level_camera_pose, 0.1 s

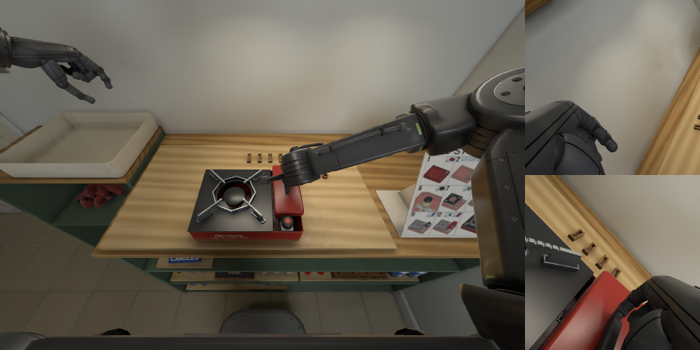R 76 436 356, 6 100 2, -1 -2 100, 34, tips 12 7 104, 11 69 105, 5 38 52, -9 36 47, -18 35 43. L -359 162 392, 16 95 26, -50 31 -81, 22, tips 12 -15 105, 13 -63 106, 5 -37 62, -8 -34 55, -18 -33 50. Base. Head 0 48. Camera 566, 0 74 67, 100 0 0
R519609339506600502499498600034t500500500i500500500m500500500r500500500l500500500 L410540348516595526450531419022t500500500i500500500m500500500r500500500l500500500 B500500500 E500500

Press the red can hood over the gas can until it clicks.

R519606339506600502499498600019t501531494i505469492 Ll500500499
